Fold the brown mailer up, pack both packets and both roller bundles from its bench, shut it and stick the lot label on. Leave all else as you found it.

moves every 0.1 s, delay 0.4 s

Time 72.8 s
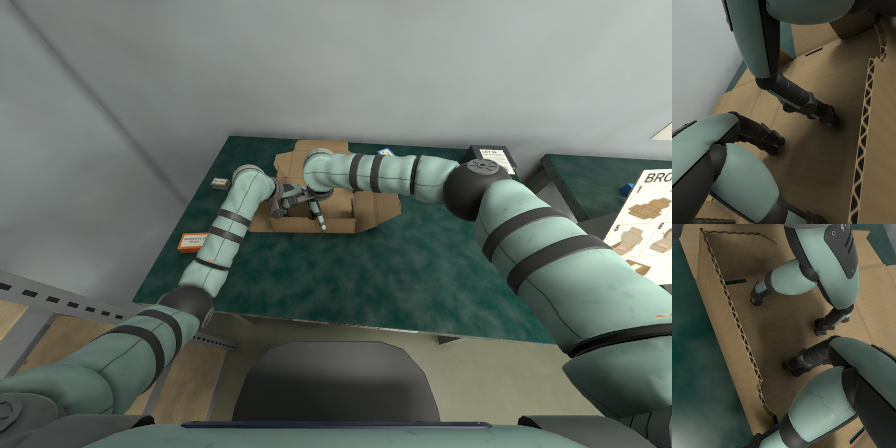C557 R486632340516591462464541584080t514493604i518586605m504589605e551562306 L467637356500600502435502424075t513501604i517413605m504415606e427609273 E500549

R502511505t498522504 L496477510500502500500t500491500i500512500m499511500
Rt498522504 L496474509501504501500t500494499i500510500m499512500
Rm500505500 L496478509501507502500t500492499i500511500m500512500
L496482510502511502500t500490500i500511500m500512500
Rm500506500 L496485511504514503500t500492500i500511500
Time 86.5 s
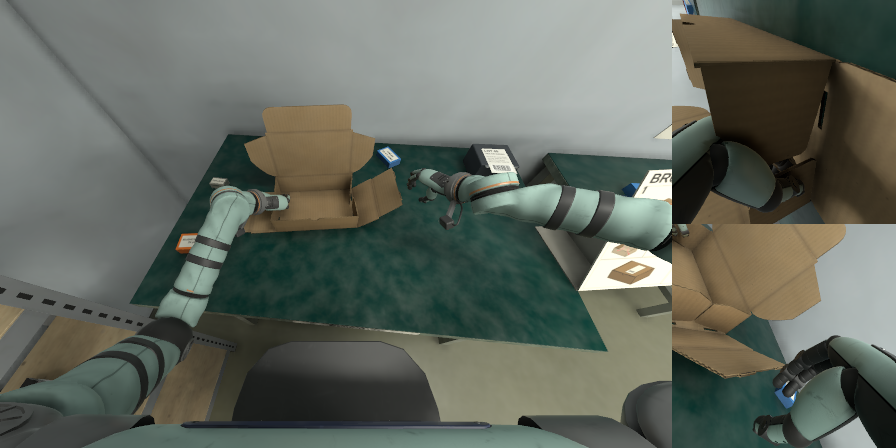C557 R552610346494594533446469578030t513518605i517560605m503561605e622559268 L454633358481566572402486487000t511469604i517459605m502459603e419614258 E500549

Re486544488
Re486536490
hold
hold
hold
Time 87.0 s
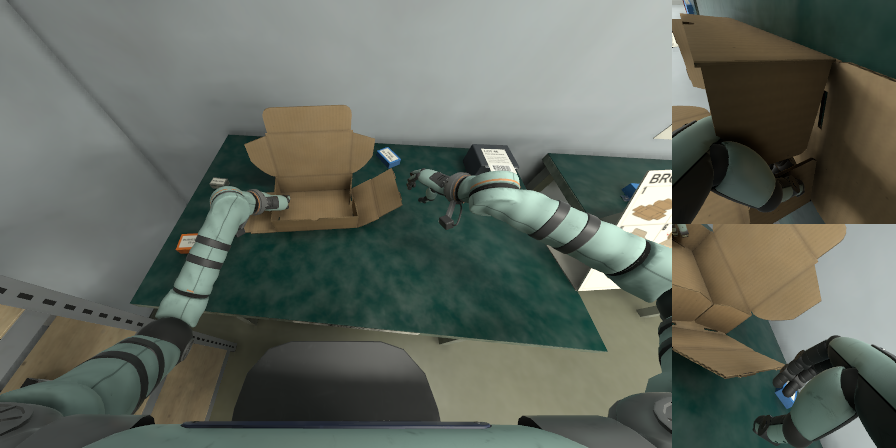C557 R552611346494594533446469578030t513518605i517560605m503561605e620575263 L454633358481566572402486487000t511468604i517459605m503459603e419614258 E500549

R499512508500498500500
R499525516500496500500
R497528517501495500500
R494525515501495500500
R485515509501496500500
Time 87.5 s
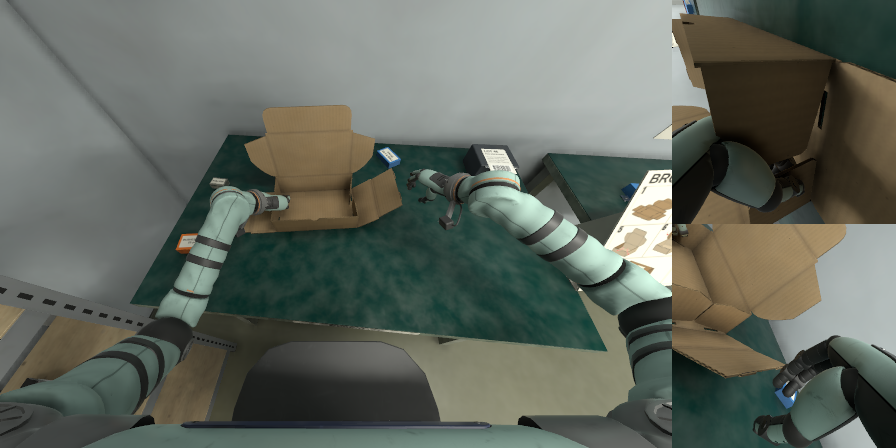C557 R552611347494594533446469578030t513518605i517560605m503561605e616584260 L454633358481566572402486487000t511469604i517459605m503459603e419614258 E500549

R475504502501496500500
R471495499502493501500
R471489499503489503500
R473488499503487504500
R475487500503486504500
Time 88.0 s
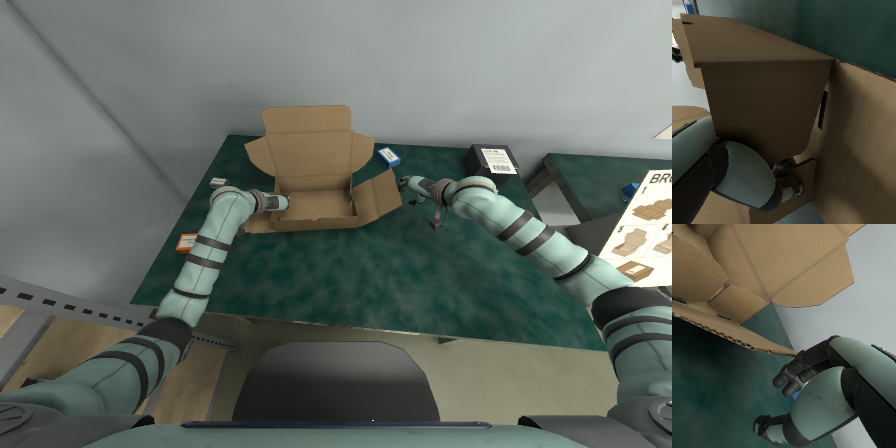C557 R547624354490594533440468573030t513518605i517560605m503561605e609589266 L454633358481566572402486487000t511469604i517459605m503459603e419614257 E500549

R478489500503485504500e497488514
R480491500503483505500i501501500e496489514 Lm501505498
R482492502503483506500e493494513
R483493503503483506500e487505510
R483494502503482506500
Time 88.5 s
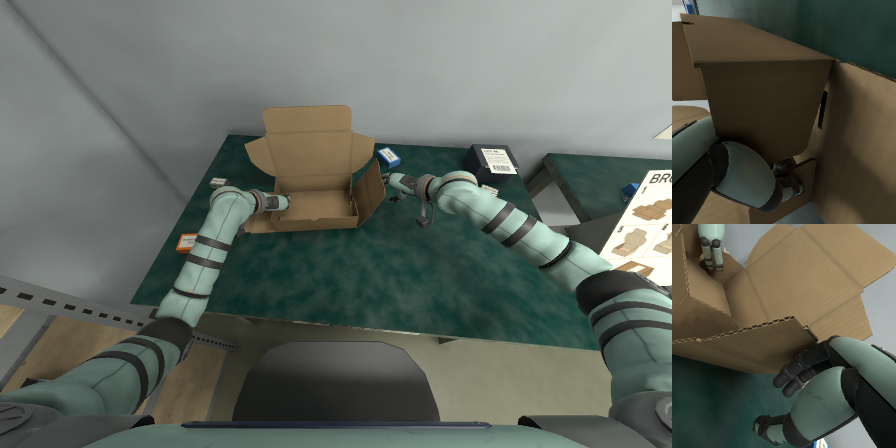C557 R533619354479591535428462558030t513518605i517560605m503561605e608586271 L454633358481566572402486487000t511469604i517459605m503459603e419614258 E500549

R483495502503482507500
R484497502502483508500
R484499502502483507500
R484502502502483506500i500501500
R485506502501484505500
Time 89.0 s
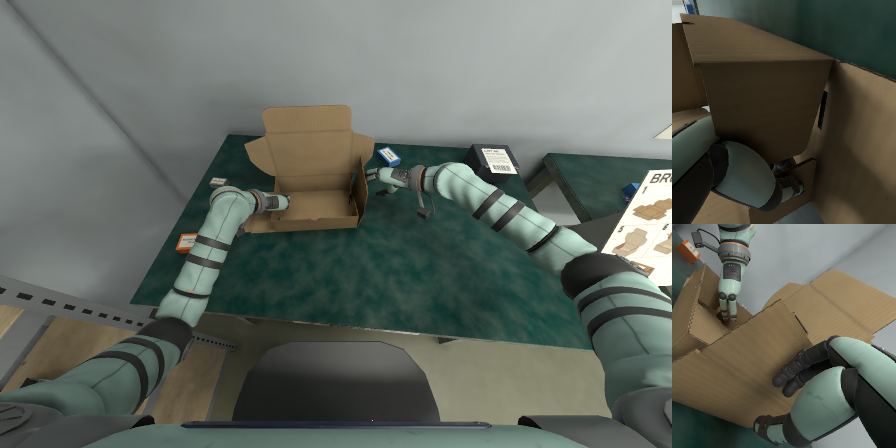C557 R523616355459587530418451531030t513518605i518560605m503561605e602586277 L454633358481566572402486487000t511468604i517459605m503459603e419614257 E500549

R486508501500487501500
R487509500501490495500i500504501
R489509500502495489500i500505501
R492508499503499484500
R494506499504501481500
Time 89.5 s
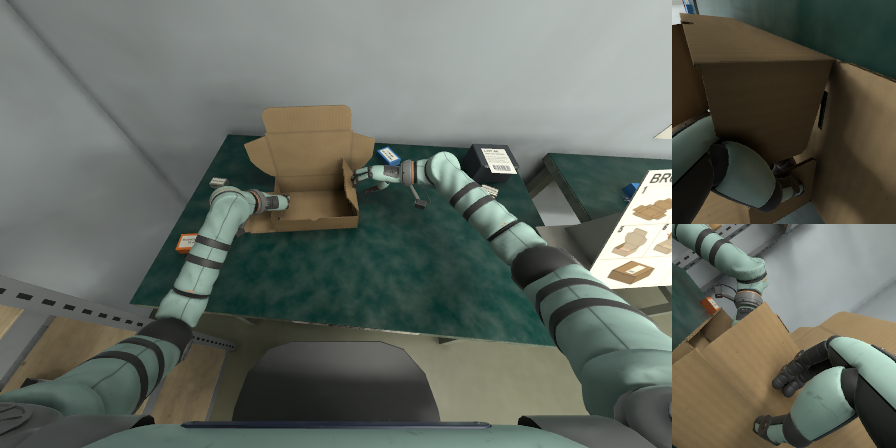C557 R515616356441579516420440503029t513518605i518558605m503561605e587590284 L454633358481566572402486487000t511468604i517459605m503459603e419614257 E500549

R495506499505502481500
R495506498507502482500
R495506498508502483500
R496508499509503484500e504488505 L499505500
R498510500510503486500i501498500 L499504501
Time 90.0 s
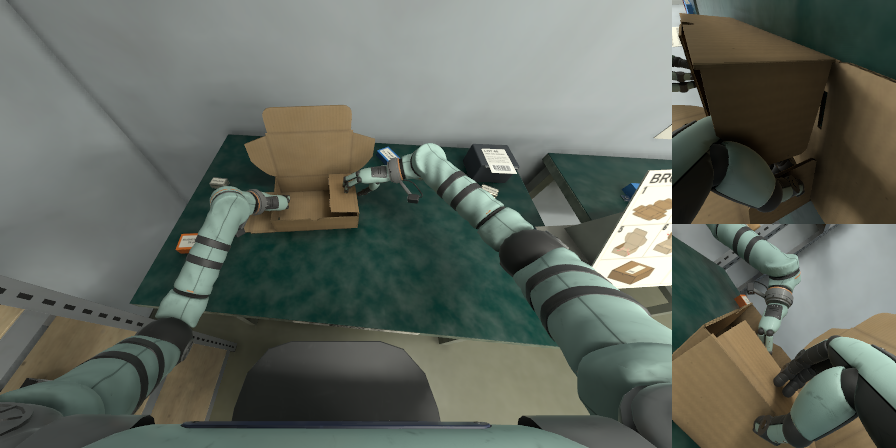C557 R511620356457589515410457493031t513518605i517562605m503561605e583586289 L454633358481566572402486487000t511468604i517459605m503459603e419614257 E500549

R500512501512502491500 L499502501
R502514502514502497500i501497500 L500502501
R504515502513502499500i500497500 L500502501
R505515502512502499500i500496500 L500502501
R504514503510501499500
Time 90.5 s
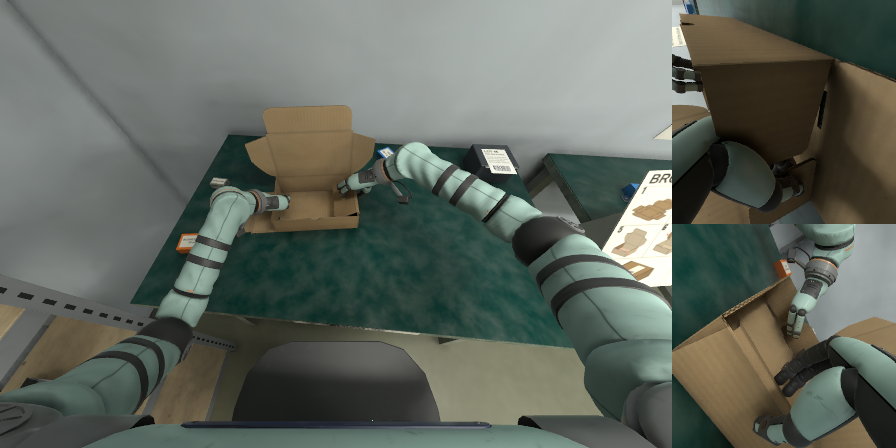C557 R510624356485594531401486493032t513518605i518564605m503561605e586580292 L454633358481566573402486487000t511468604i517459605m503459603e420614258 E500549

R504513503508501498500i500496500
R504509502505501498500i500495500
hold
Ri500494499m500499500
hold
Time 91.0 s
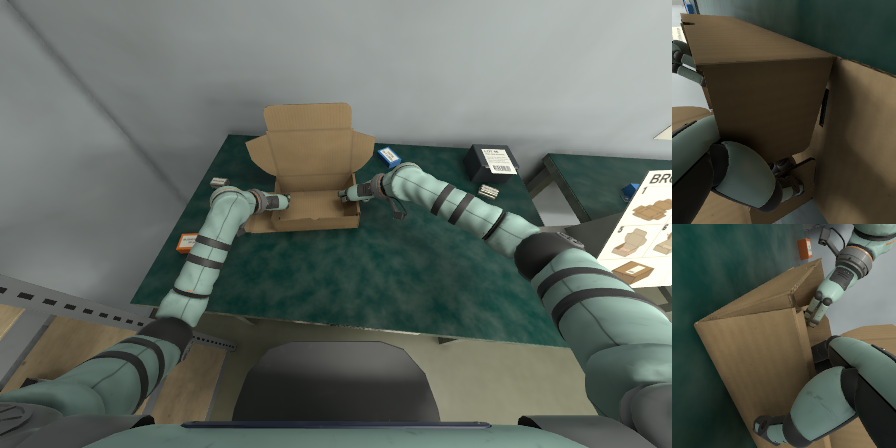C557 R511632358489584553401491493031t513518605i518563606m503561605e588587286 L454633358481565573402486487000t511468604i517459605m503459603e420614258 E500549

R502501501500500499500t500503500i500495499m500500501
R502500501501500496500t500505500i500498499m500501500
R502499500501501492500i500498500
R502500500500501491500t500504500i500499500 Li497522488m501504499
R502500500500500491500t500504500i500499500
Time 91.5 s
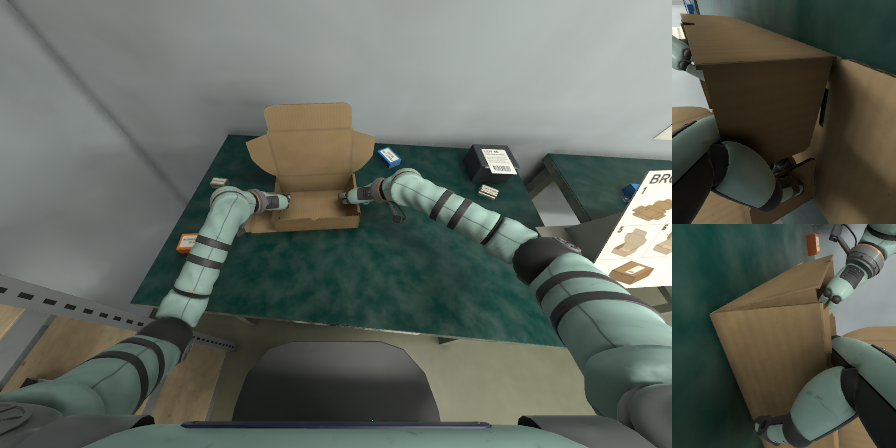C557 R512633358490583555401492493031t513518605i518562606m503561605e589587286 L455633358481565573402486487000t511468604i517459605m503459603e420614258 E500549

Rt500504500
R502500500500501500500
R503500500500501506500t499504500i500499500
R504500500499500510500
R505500501499500512500t500504500
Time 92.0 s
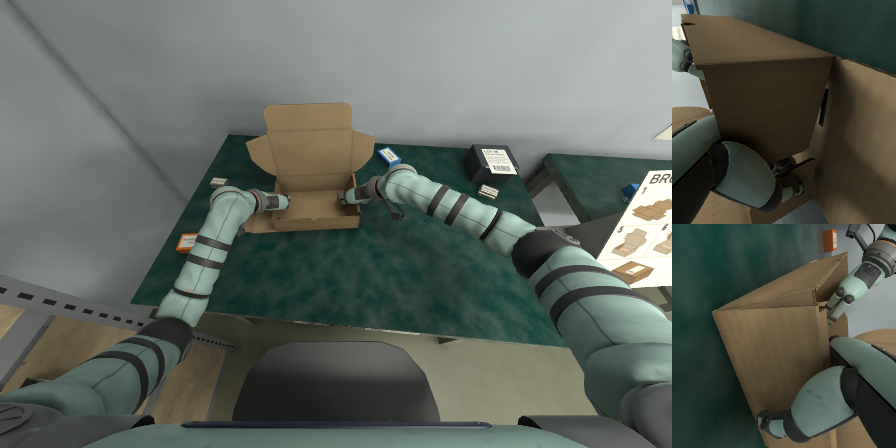C557 R512633358500583556400505493027t513524605i518564606m503562605e587585288 L455633358481565573402486487000t511469604i518459605m503459604e420614258 E500549

R505499501499501513500t501504498i500495499m500497499
R504498500499501513500t502516494i499486497m500492498
R503498500500500512500t503526487i499478494m500488496
R503498500500500511500t504528485i499479494m500488496
R502497499500500510500t504528485m500490497
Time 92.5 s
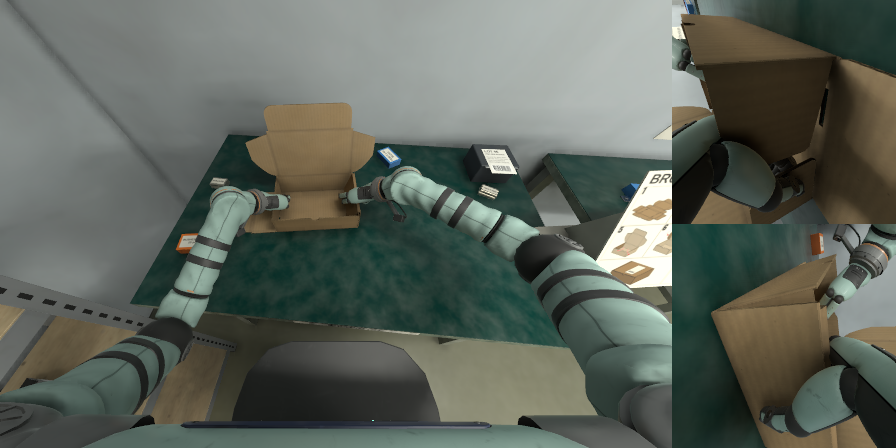C557 R512633358490583555401493492024t513528605i518566606m503564605e589587286 L454633358481565573402486487000t512469604i518459605m503459604e420614257 E500549

R501497499500500506500t504527486
Ri500488496
Ri500488496
hold
R499497499501499500500
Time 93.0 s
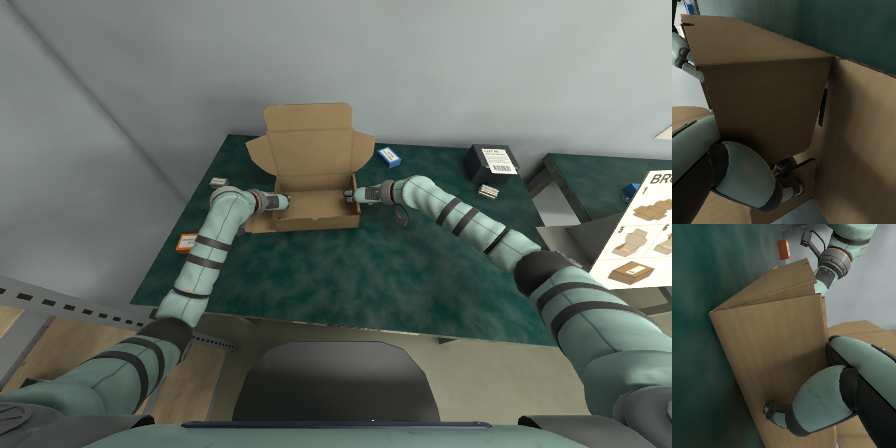C557 R513633358473580554404472494010t513533603i517555604m503557604e590592281 L454633358481565573402486487000t512469604i518459605m503459604e419614257 E500549

R498498498502499494500
R497498498502499487500
R496499498502499483500t504527485i499486495m501490497
R496499499502500483500e496480517
R497499499502500485500i499484495
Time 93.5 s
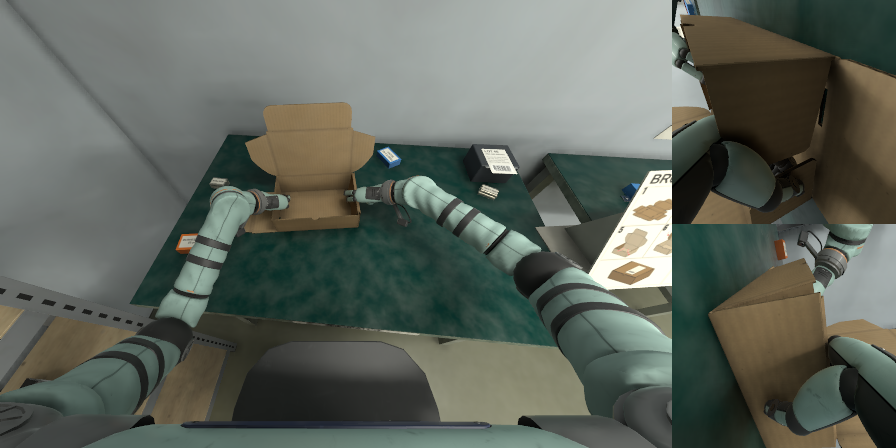C557 R513632359475581554404474494009t513534603i518555604m503557604e590592281 L454633358481565573402486487000t512469604i518459605m503459604e419614257 E500549

R498499500501500490500
R500499500500500502500
R502500499499501512500
R503499499499501516500t501525487i499487496m500494498
R503499500499500516500t500520490i499491497m500495498
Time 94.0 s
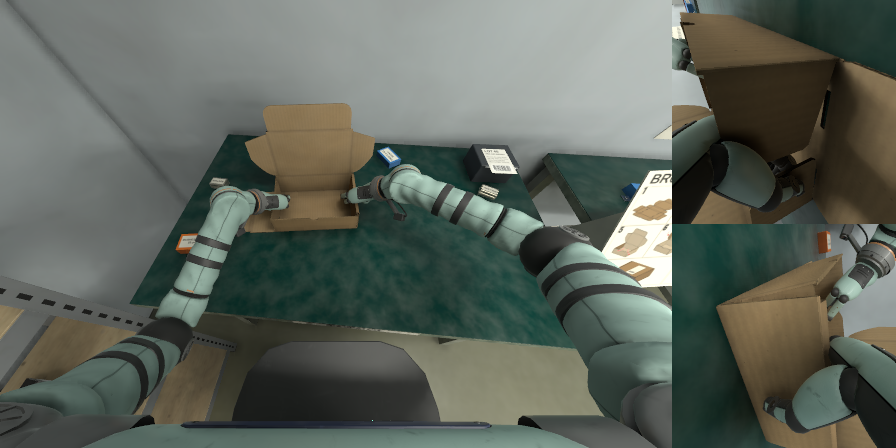C557 R513632358497583556400501492007t515535603i518555604m504554604e589583288 L454633358481565573402486487000t512469604i518459605m503459604e419614257 E500549

R503498500500500515500t501523488i499489496m500493497
R502498500500500514500t501519491i500491497m500494497
R501497499500500509500t502520491
Rt503524488i500489496m500492497
Rt504527485i499487495m500491496
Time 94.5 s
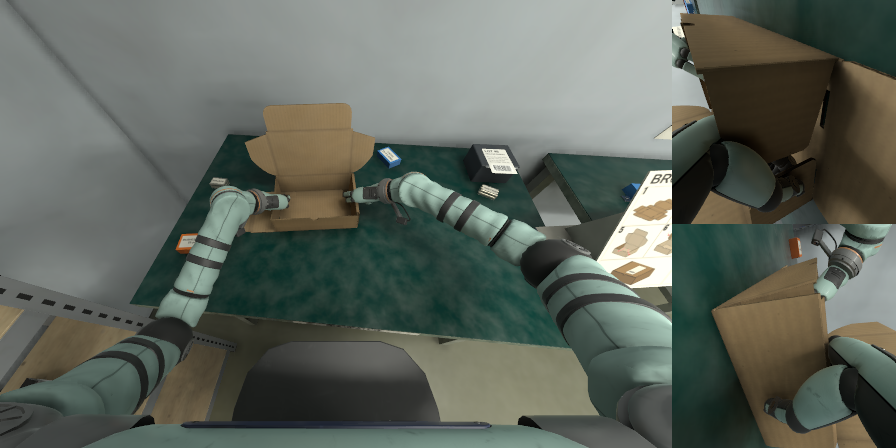C557 R513632358479581554403479493008t513535603i517555604m504556604e591587284 L454633358481565573402486487000t512469604i518459605m503459604e419614257 E500549

R500497498t504528484i499486495m500490496
Ri499487495
R499499498501499497500t504525487i500489496m500492496
R496503497502499490500t504523489i500491497m500492497
R496506497502499489500t503519492i500493498m500494498
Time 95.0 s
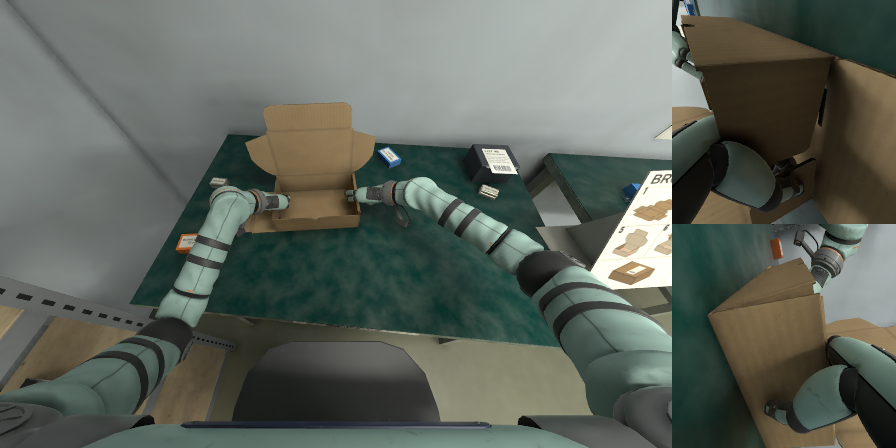C557 R514632359472580554405470495008t512534603i518554604m504556605e591591281 L454633358481565573402486487000t512469604i518459605m503459604e420614257 E500549

R497509498501499494500
R498512499t503518491i499491497m500493497
R498514499i499490497m500494498 Lt505470484m501505498
R498514499
R498514499
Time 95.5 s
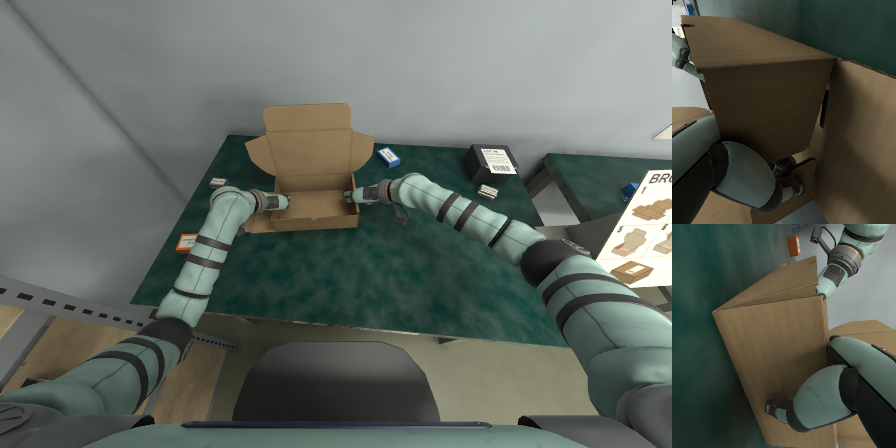C557 R513633359481582554402481494007t512535603i518555604m503556605e591587285 L454633358481565573402486487000t512469604i518459605m503459604e419614258 E500549

Lm500506497
Rt504518492i500491497m501495498
hold
R497512499503499495500t505525487i500486495m501492497
R496508499503499489500t505527485i500485494
R495504499503500484500t506528485i500484494m500491497
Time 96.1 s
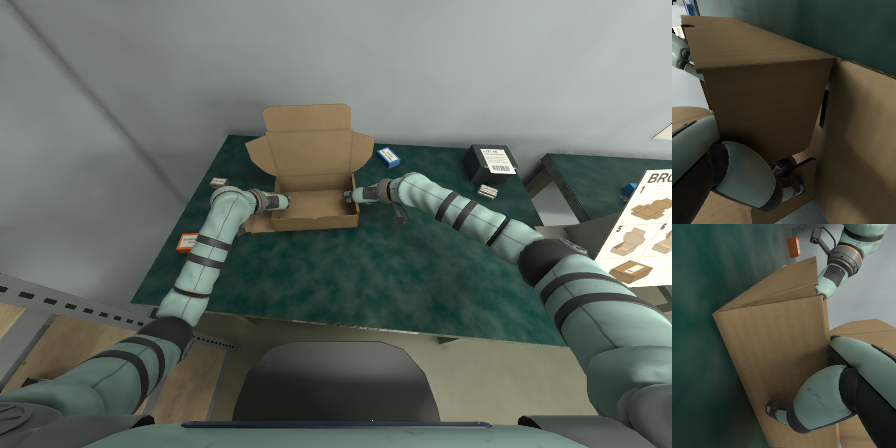C557 R513633359480582553402481494007t511535603i517554604m503556604e590587286 L454633359481565573402486487000t512469604i518459605m504459604e419614259 E500549

R494500499504500483500 L498502500
R496499499t505528484e496489508
R499499499502501500500e501497500
R501499499500500508500e504506494
R502499499500500512500
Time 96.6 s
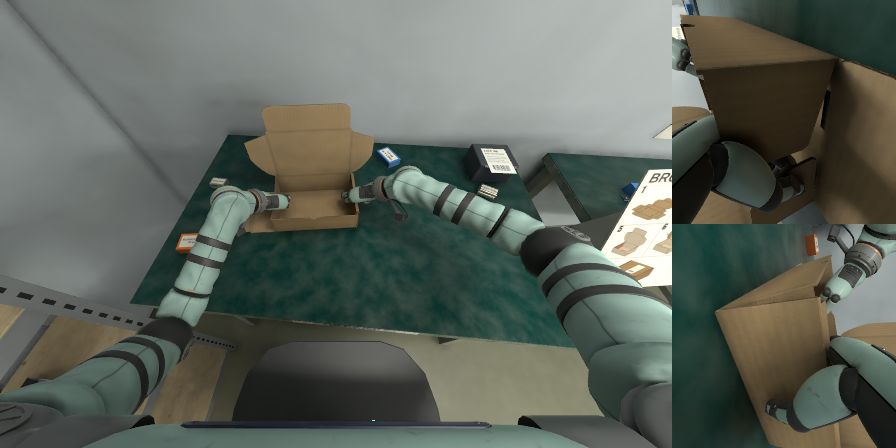C557 R512633359492584554400495493006t512535603i516554604m503554604e589583288 L454633358481565573402486487000t512469604i518459605m504459604e419614258 E500549

R503499499500500513500t502522489i501489497m501495499
R503498499500500512500i500490497
R502498499500500511500t503524487i500487496m500493497
R501498499500500511500t503527485i499485494m500491496
R501497499500500508500t504528484i500484494
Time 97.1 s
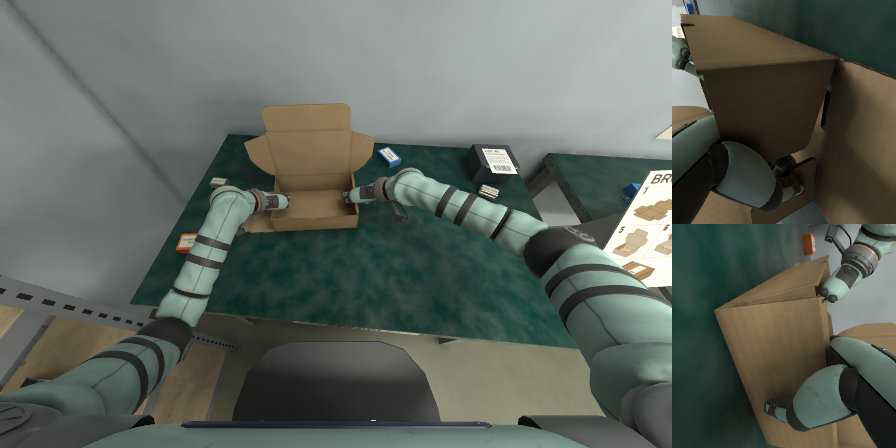C557 R513632358486583555401488493006t513535603i517553604m503554604e591583287 L454633358481565573402486487000t512469604i518459605m504459604e419614257 E500549

R500497499501499504500
Ri500485494
R500497498501499502500
hold
R498500497501499498500t504524488i498489496m500493497
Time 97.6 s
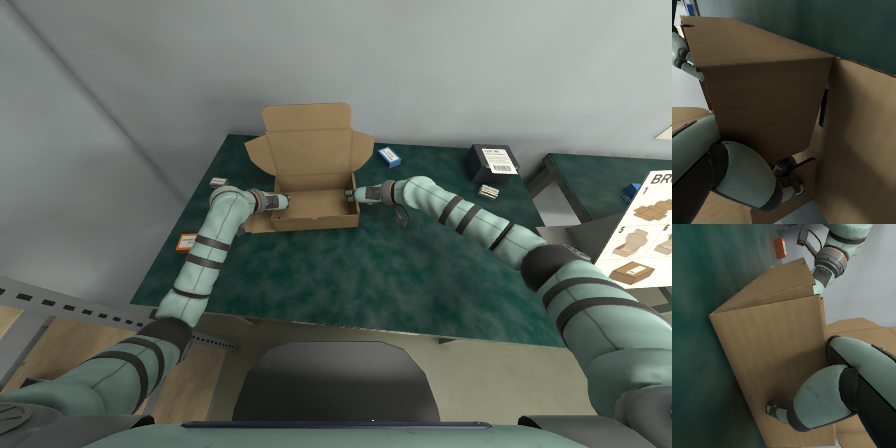C557 R513632359474580554404472495006t512535603i518553604m504555605e592589282 L454633358481565573402486487000t512469604i518459605m504459604e419614257 E500549

R497504497501498491500t503520490i498492497m500494497
R497507497501498490500t503517492i498493498m500495498
R498509498t503515493i499494498
R498512498t503513494i500494498m500496498
R498513498t503512495
R499514498i500495498e497504499
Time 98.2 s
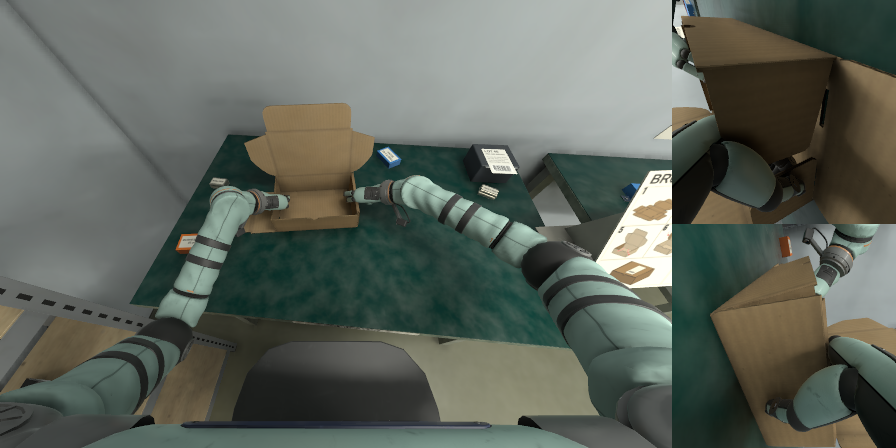C557 R513633359478581554403478494006t512535603i518554604m504555605e591587284 L454633358481565573402486487000t512469604i518459605m504459604e419614257 E500549

Rt503512496m500497499
Rt503511496i500496499
R499514499503500498500
hold
hold
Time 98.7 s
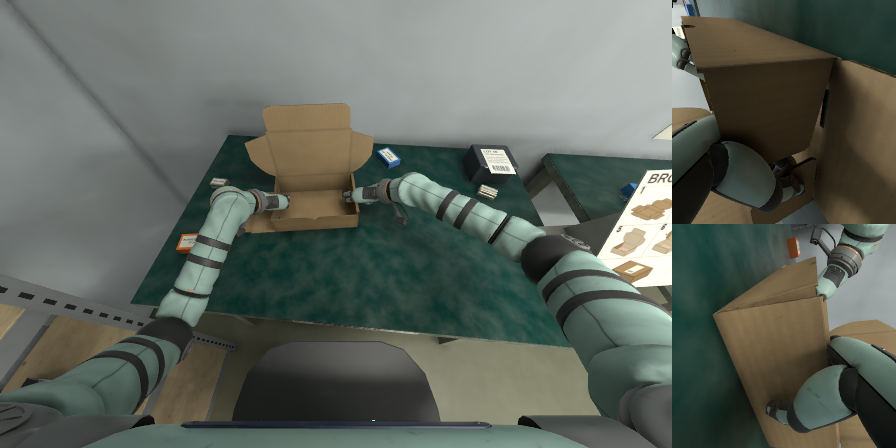C557 R513633359480582553402480493007t511535603i517554604m504555604e590585287 L454633359481565573402486487000t512469604i518459605m504459604e419614258 E500549

R499515499
R499517499
hold
hold
R499517500
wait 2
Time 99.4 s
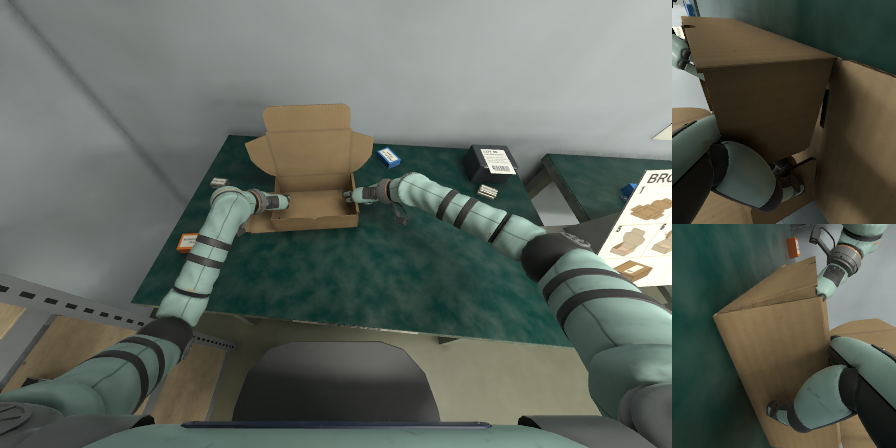C557 R513634360480583552402480494007t510535603i517554604m504556604e590585287 L454633359481565573402486487000t512469604i518459605m504459604e419614259 E500549

R500518500
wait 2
R499513500504499491500t505518492i500491497m500495498
R498508500505499485500t506527485i500484494m500491497
R496503500505499484500t507527485
R496499500504500485500t506526485i500482493m500490496
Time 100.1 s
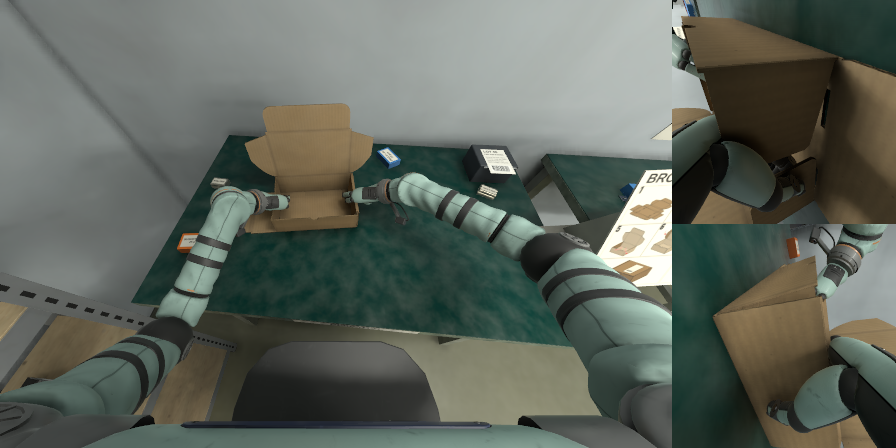C557 R513634360480583552402480494007t510535603i517554604m504556605e590585288 L454633359481565573402486487000t512469604i518459605m504459604e420615259 E500549

R498499501504501493500
R501499500503501504500t505527484i500484494m500492497
R503499499501501511500m500493498
R504498499500500513500t503522489i499489497m500495499
R503498499500500512500t503522488m500495498 Li497521488m500505497
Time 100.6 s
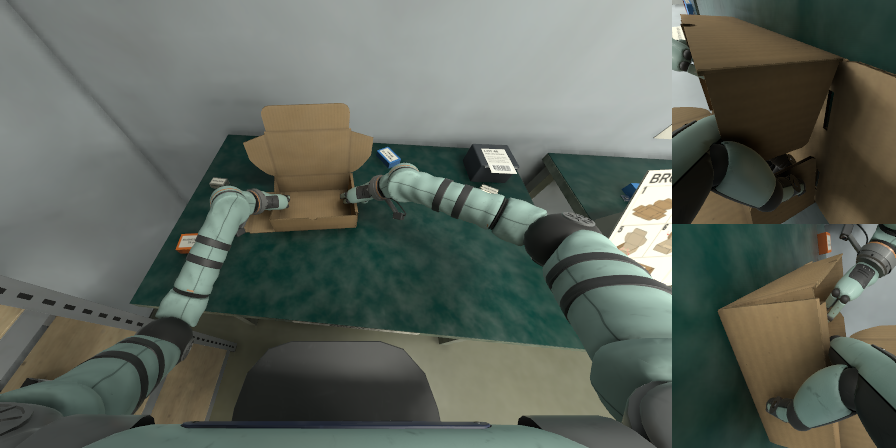C557 R512633358496584555400501492005t512536603i518554604m503554604e590578291 L454633358481565573402486487000t512469604i518459605m504459604e420614257 E500549

R502498499500500512500t504525486i499487495m500493497
R501498499500499512500t505528483i499485494m500491496
R501497499501499510500 Lm500504498
R501497498
R500497497502499503500
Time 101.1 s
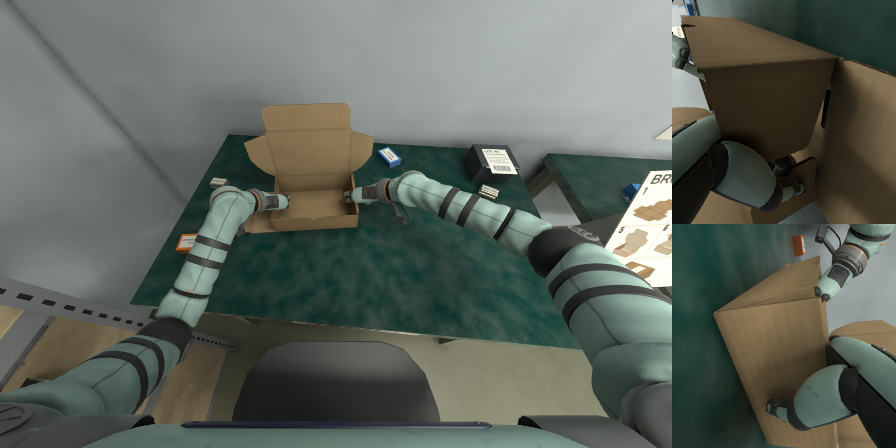C557 R513633358482582554402482494005t512536603i518553605m503555605e592582287 L454633358481565573402486487000t512469604i518459605m503459604e419614257 E500549

R500497497501499503500 Lm501503499
hold
R499498498
hold
R499498497502498501500t506527485i500488495m501492496 Lt504471485m501505498
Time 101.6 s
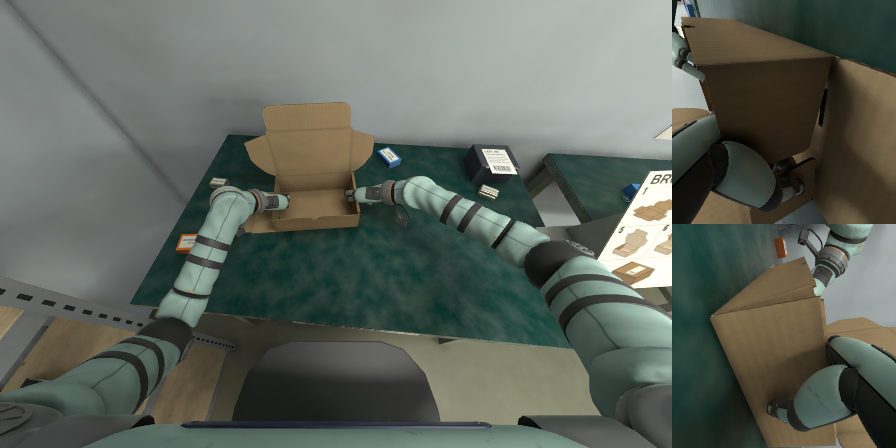C557 R513632359474580554404472495005t511536603i517552604m503555605e592587283 L454633358481565573402486487000t512469604i518459605m502459604e419614257 E500549

R497501497502498495500t505524487i500490496m501493497
R496504497502498490500t505523488i500491496m500494497
R497508497502499493500t505521489i499491497e497493508 Lm500506497
R497510498t504520490i499491497e496502502
R498512498t504519491
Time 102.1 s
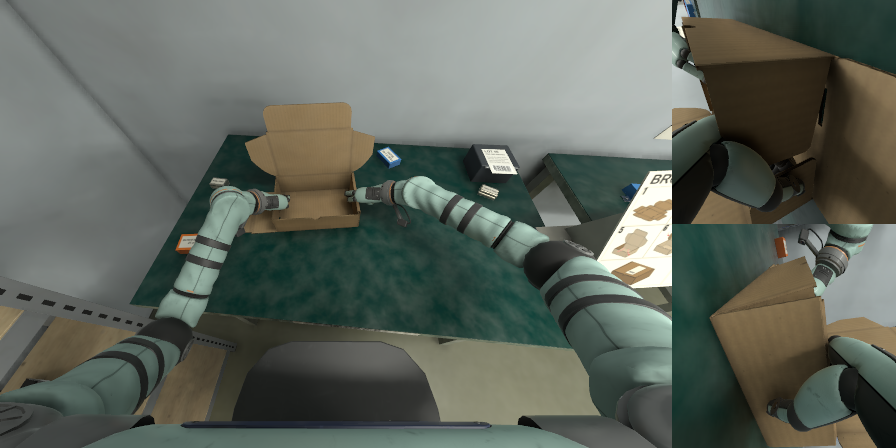C557 R513633359475581554404474495005t511536603i517552604m504555605e592587283 L454633358481566573402486487000t512469604i518459605m504459604e419614257 E500549

R498514498502499498500m500494498 Li497521488m500504498
Rt505518492
hold
Rm501495498
Rt505518492 Lm501503499
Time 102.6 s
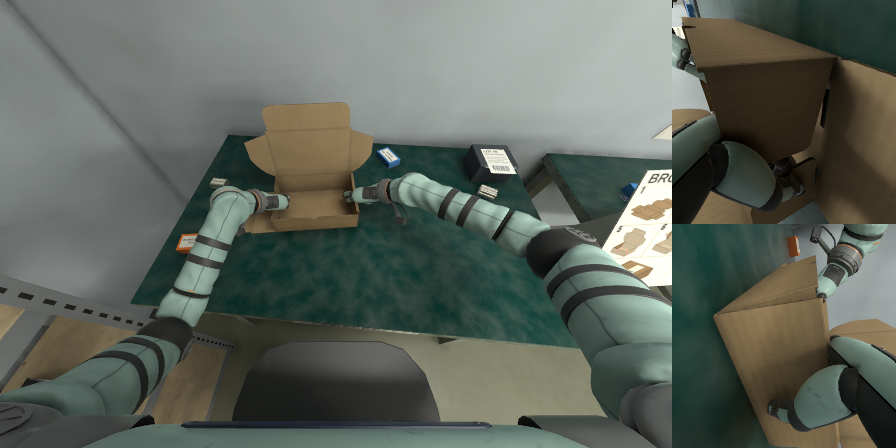C557 R513633359480583553402480494005t510536603i517553604m503555605e591583288 L454633359481565573402486487000t512469604i518459605m503459604e419614258 E500549

hold
R498515499
R498517499 Lm501504498
hold
Lm500505497
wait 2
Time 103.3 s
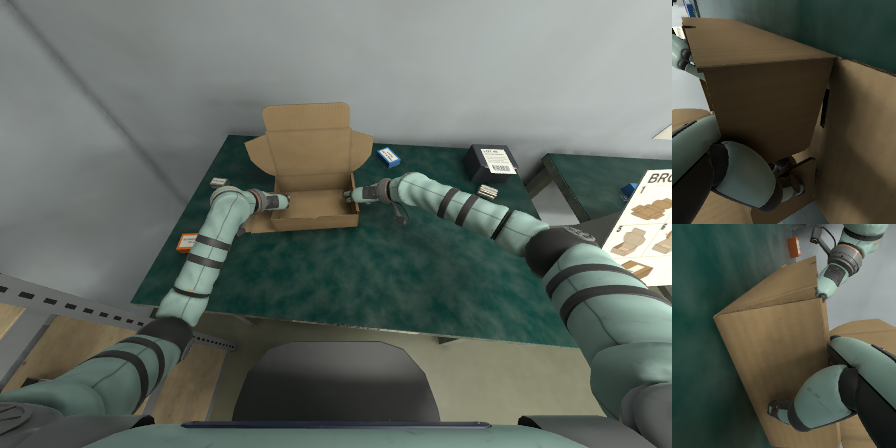C557 R513633359480583552402481494005t510536603i517553604m504555605e591583288 L454633359481565573402486487000t512469604i518459605m503459604e419614259 E500549

R500516500504500497500 Lm501503499
R498512500504499492500t507525487i500486495m500492497
R497507500504499486500t507527485i500485494
R497503500505499484500t507528484i500483493m500490496 Lm501504498
R497499500505500485500
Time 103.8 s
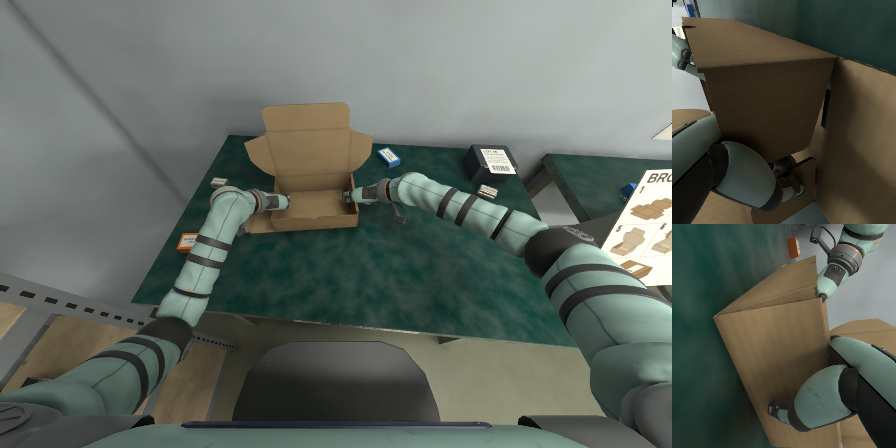C557 R513633360480583552402481494005t510536603i517553604m504555605e591583289 L454633359481565573402486487000t512469604i518459605m502459604e419615259 E500549

R498499500503501493500 Lm500505497
R501499500502501504500
R503499500501500511500
R504498500500500513500t504526486i500486495m501493498 Lm501503498
R504498499500500513500t505527484m501493497
